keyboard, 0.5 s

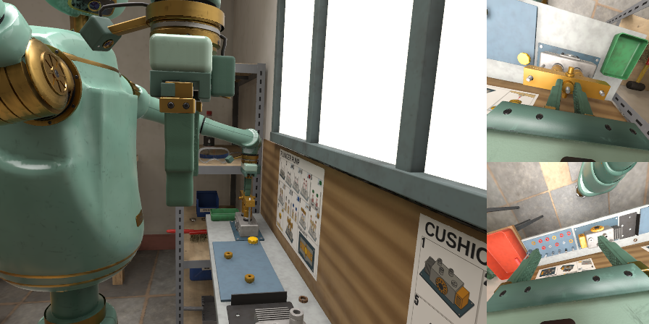R -55 65 310, 0 100 0, -10 0 99, 110. L 25 323 1259, -4 100 0, -15 0 99, 21. Base. Camera 480, 0 16 99, 100 -3 0

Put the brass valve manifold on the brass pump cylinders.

L> f5 x21
